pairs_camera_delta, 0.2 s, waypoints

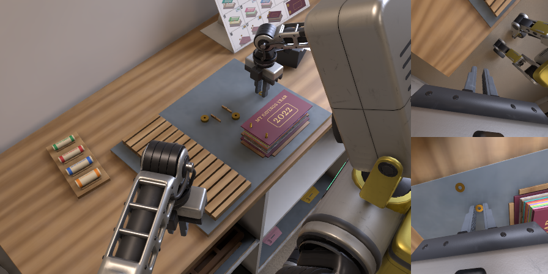R 179 -147 1314, 4 64 77, 71 52 -47, 17. L -52 172 779, 4 64 77, 98 14 -17, 14. Base. Camera 956, -5 -64 -77

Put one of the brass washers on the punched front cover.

R: position x=+0 y=+0 z=+0 grip=-7 | base forward=+0 left=+0 turn_left=+0.0
